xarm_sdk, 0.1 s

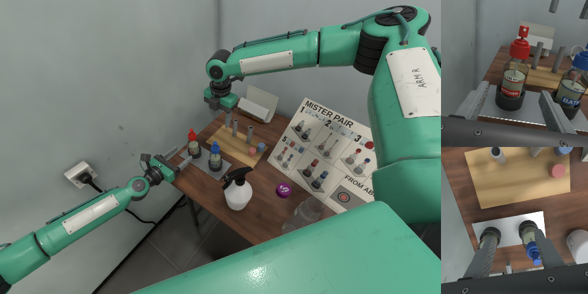R 631 -191 204, 0 0 -100, -82 -57 0, 56. L 616 -22 82, 58 -80 -13, -81 -59 0, 73. Base. Head -18 49. Camera 130 -25 669, 62 -20 -76, -31 -95 0
right.set_servo_cartesian([630.5, -190.6, 204.3, -179.8, -0.1, -55.1])
right.set_gripper_position(430)
left.set_servo_cartesian([616.3, -21.9, 81.7, 179.6, -82.8, -53.7])
left.set_gripper_position(560)
base.move(0.0, 0.0, 0.0)
head.move(-18.3, 49.4)

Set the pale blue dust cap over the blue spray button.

right.set_servo_cartesian([615.8, -244.7, 193.4, -179.9, -0.1, -73.6])
left.set_servo_cartesian([616.2, -21.9, 81.7, 179.6, -82.8, -53.7])
